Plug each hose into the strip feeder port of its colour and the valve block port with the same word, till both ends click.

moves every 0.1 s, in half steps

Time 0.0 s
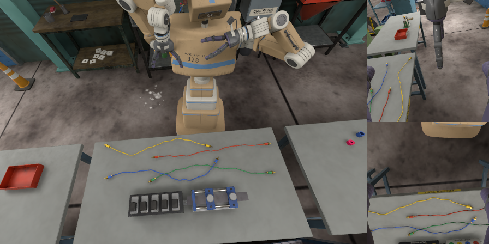C559 R471648421500600500600500494126t500426646i500574647e436586463 L519624418404528489493513599126t500575646i500426647e627637415

R499498502 L499498502
hold
hold
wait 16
R500494504 L500494504
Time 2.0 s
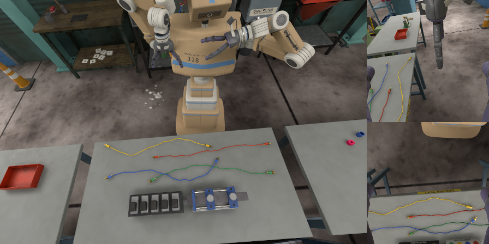C559 R471648420500600500600500494126t500426646i500574647e436586463 L519624418404528489493513599126t500575646i500426647e627637415

R500484504e501486498 L500482504e500488500
R500470504e501472498 L500468504e499474502
R500456504e503460499 L500456504e499462502
R499446502e511454504 L498448503e498454503
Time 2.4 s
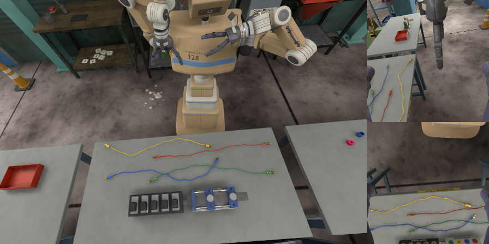C559 R471643421500600500600500494126t500426646i500574647e436581464 L519619418404528489493513599126t500575646i500426647e627632416

R499444502e514452504 L498444503e498452503
R499446502e512452503 L499444502e498452503
R501452503e504454500 L501450503e499456502
R499454502e501456498 L499454502e501458503
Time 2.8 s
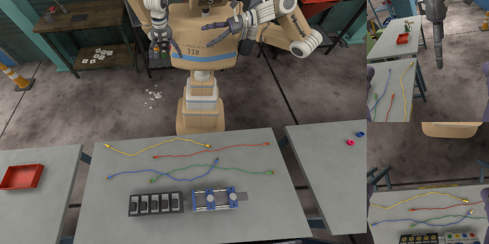C559 R471632421500600500600500494126t500426646i500574647e438571465 L519608418404528489493513599126t500575646i500426647e627622416

R499452502e504456498 L498452503e499458502
R499452502e504456498 L499452502e499458502
R499454502e504456498 L501454503e499460502
R499456502e501456498 L499454502e501460503
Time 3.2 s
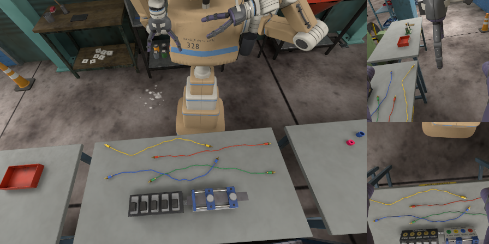C559 R471623421500600500600500494126t500426646i500574647e439562465 L519599418404528489493513599126t500575646i500426647e627613417

R500454504e501456498 L499454502e501458503
R500452504e502456497 L499452502e501458503
R499458502e499458495 L499458502e502460501
R499468502e490464489 L498468503e503468499
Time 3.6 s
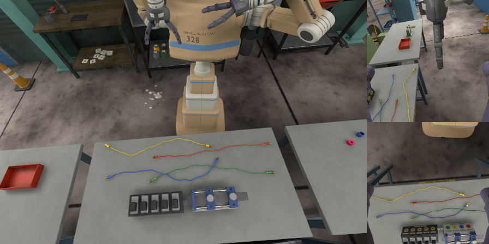C559 R471614421500600500600500494126t500426646i500574647e439553465 L519590418404528489493513599126t500575646i500426647e627604417

R499484502e492480490 L499484502
hold
hold
hold
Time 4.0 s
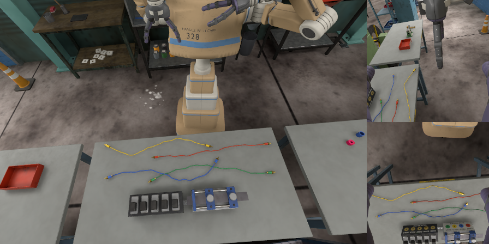C559 R471612420500600500600500494126t500426646i500574647e437550464 L519588417404528489493513599126t500575646i500426647e627602417

hold
hold
B502499502
B506496506
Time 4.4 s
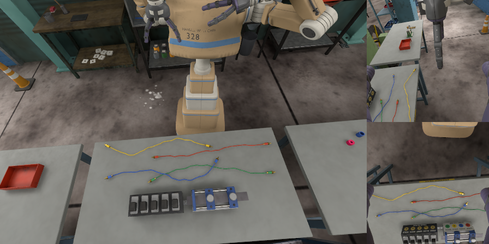C559 R471612420500600500600500494126t500426646i500574647e437550464 L519588417405528489492513599126t500575646i500426647e627602417

B512493512
B518490518
B524487523
B530483529
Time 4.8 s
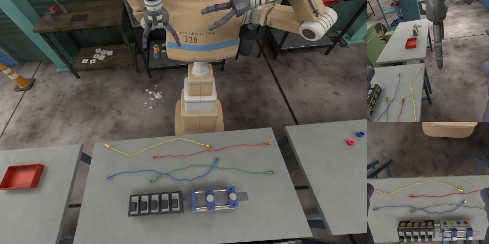C559 R470612410500600500600500499126t500426646i500574647e435550454 L518588409405528484487513598126t500575646i500426647e626602416

B535481534
B539479538
B543477541
B545476544
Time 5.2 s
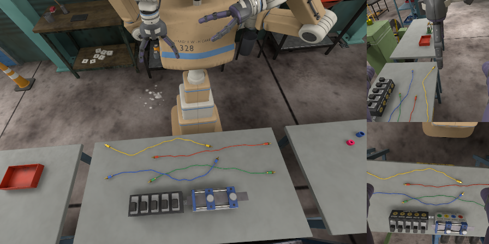C559 R470612388500600500599500511126t500426646i500574647e430550429 L517588393408528473476513596126t500575646i500426647e624602412

B547475546
B549474547
B551473548
B551474549
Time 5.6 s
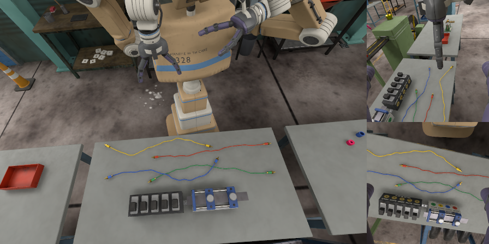C559 R472612362500600500597500524126t500426646i500574647e427550398 L519588374412528461463513592126t500575646i500426647e622602407

B549475548
B547475546
B544476543
L498496508 B542477541
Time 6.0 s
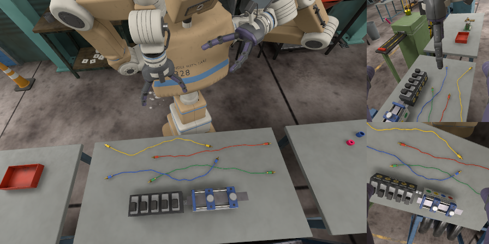C559 R479612338500600500593500536126t500426646i500574647e429550368 L523588356418528450452513587126t500575646i500426647e622602402

B538479537
B533482532
B529485528
B523487523
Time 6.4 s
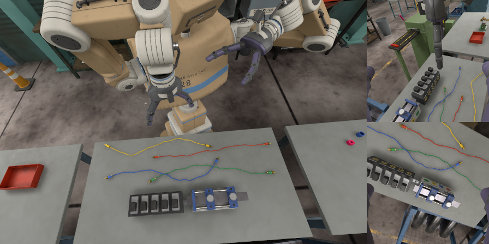C559 R484612322500600500590500544126t500426646i500574647e433550345 L527588343423528443444513582126t500575646i500426647e621601398

B517490517
B511494510
B505497505
hold
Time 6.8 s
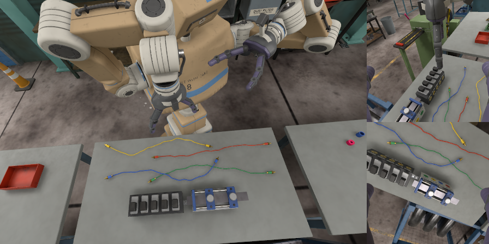C559 R486612317500600500588500547126t500426646i500574647e435550337 L529588340424528441442513581126t500575646i500426647e621601396

hold
hold
hold
R506508494500494500500t500504500i500496500 L507506492509494505500t500496500i500505500
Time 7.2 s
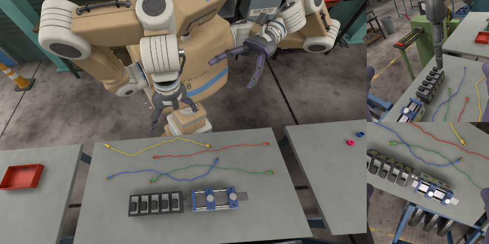C559 R487612317500600500588500547126t500426646i500573647e435550337 L529588340424528441442512580126t500574646i500426647e621602396

R513516489502484501500t500512500i500488500e516502496 L517512487517488510500t500488500i500512500
R524530482503474502500t500512500 L529522478528480519500t500488500i500512500
R535540476504466500500t500510499i500490499 L540532470539474525500t500490500i500511500
R542554471504458500500t500507500i500489500 L552544463548466533500t500493500i500511500
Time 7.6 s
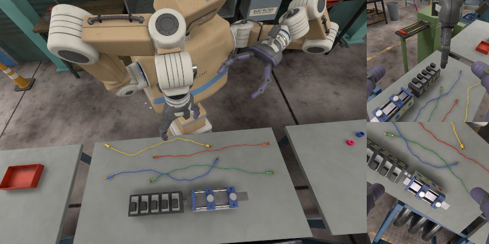C559 R493619313498600503577500563103t500440646i500559647e440552334 L536594334429531436431486571102t500560646i500441647e623605398

R545562471505454499500t500505500i500489500 L560548461552460537500t500495500i500511500
R546568473508452498500t500505500i500488500 L563554463555456541500t500495500i500511500
R544572477508452498500t500506500i500489498 L564554466555456541500t500494499i500511497
R542572480507452495500t500507500i500488493 L561554471552456542500t500493500i500511493
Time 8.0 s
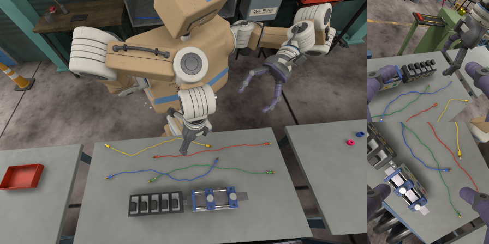C559 R502634308496600508552495585080t500447646i500545646e449558326 L550605326439537430425443534080t500552646i500456645e625610401

R541574485507452492500t500508500i500487487 L562556474551454544500t500492500i500512487
R538574487508456491500t500508498i500488486 L561558478549454543500t500492498i500512487
R538578490508456491500t500508495i500490491 L563562479548452544500t500492495i500511491
R536578493506458490500t500508491i500490496 L562560481546452543500t500492492i500511496
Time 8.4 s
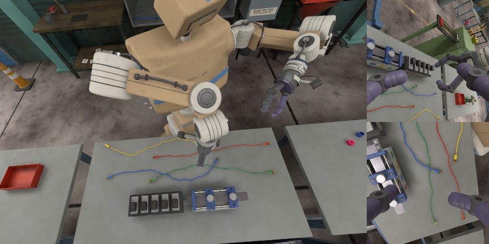C559 R511650305498599513521487597054t500458643i500529631e457566319 L564618321450545425445418487054t500542643i500471631e627616405

R534580497507458488500t500510489i500494499 L564562486545450545500t500490489i500508499
R532578500507458488500t500511489i500495499 L562560490544450544500t500489489
R530580504505460487500t500509493i500497500 L561562491542448543500t500491493
R529582505506460485500t500507497 L563564495542446543500t500494497
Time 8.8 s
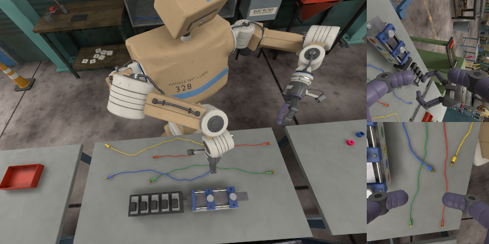C559 R518667305501598518492482598035t500471630i500523631e464576313 L577632319461553425484416448035t500529631i500477631e629621409

R527584509507460483500t500505499 L564564498539444544500t500495499e504510516
R526584511506462482500t500505500e523566472 L562566501539444544500t500495500e506502522
R524580514506464482500e520568474 L560560505536442542500t500496500
R522582518504464481500e519570476 L560548508537440540500e506492510
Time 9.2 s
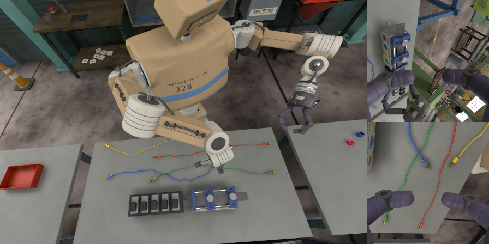C559 R525684308506597525463479591029t500477630i500522631e469589308 L591646319473563427533435432029t500523631i500478631e630622414

R519580518504466481500t500501500e515570479 L558530508533440538500e504478505
R518582520502466480500e513574482 L558522511532438537500e499468506
R517582522503466479500e513578486 L559522514530436536500e501466503
R517580526503468479500e509572489 L560524516529436533500e502462501
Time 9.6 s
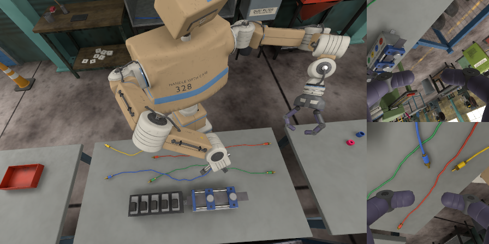C559 R529702312513595530440483578028t500478630i500522631e471603304 L604652322486573433575464444029t500523631i500478631e630617416

R513580529500470479500e507574492 L561526519527434532500e498466499
R510582531499470478500e503576495 L562532520526430531500e498472496
R508578530499472478500e499574497 L560536521523430528500e499476495
R505568526498476480500e498568499 L561542522522430522500e496476491
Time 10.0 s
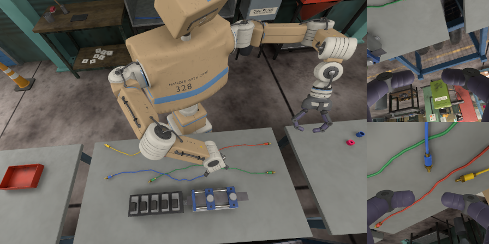C559 R532719318519592534423493563028t500478630i500522631e472618303 L618660326499583444598490484029t500523630i500478631e630611417

R502558524498480483500 L565548524521426519500e495480488
R502536517498488487500 L565552524517426515500e496492484
R497524512498492492500 L566556522512426512500e494500478
R498512508 L560556521509434508500e495510476
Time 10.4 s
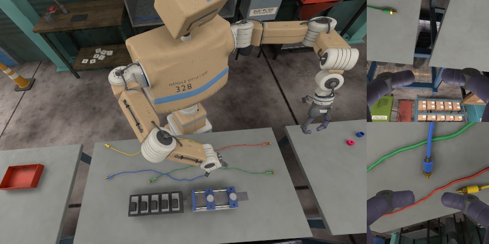C559 R533727321523591535417500556028t500478630i500522631e472626303 L633672331515589457594501535028t500523630i500478631e630608414

L548546517505448503500e494502478
L532534512503462499500
L520520509501476498500
L509508505501488498500
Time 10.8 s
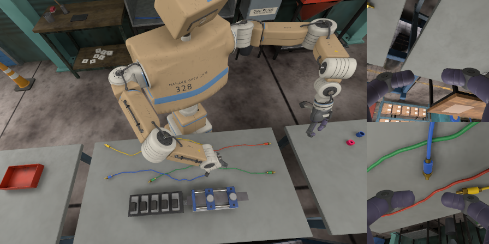C559 R533727321523591534417500556028t500478630i500522631e472627303 L640678333524590463583500556028t500523630i500478631e629609412

hold
hold
L496496502
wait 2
R496496502
R495494501 L495494501
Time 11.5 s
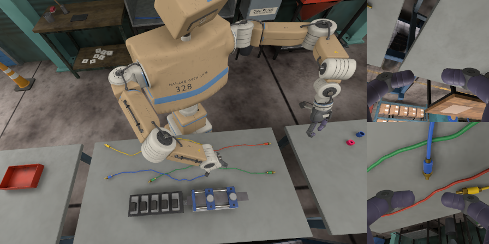C559 R533727321523591534417500556028t500478630i500522631e472626303 L640679334525590464582500557028t500523630i500478631e629609411

hold
L495494501
hold
hold
R500514504497500501500i500499500
